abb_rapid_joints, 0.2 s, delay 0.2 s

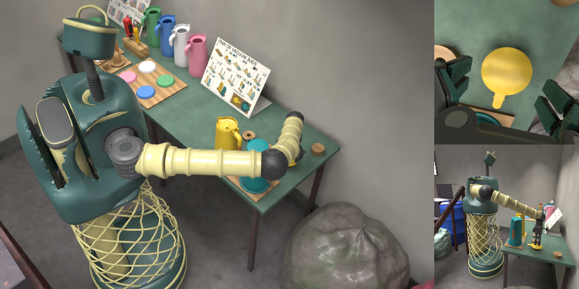R joints 94 37 63 86 -85 -66 32, 836 -217 78, 1 0 -100, 25 -97 0, 106. Torso joints 698. Base. Camera -87 -1253 1665, 30 59 -75, 89 -46 -1
MoveAbsJ [94.5,37.1,62.7,85.6,-84.5,-65.6,32.1], vmax, fine, tool0;
g_MoveTo 106.4;
Set_torso [697.6];
Set_base [0.0,0.0,0.0];

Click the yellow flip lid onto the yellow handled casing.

MoveAbsJ [92.4,36.5,62.6,84.4,-85.6,-64.2,31.8], vmax, fine, tool0;
Set_torso [696.0];
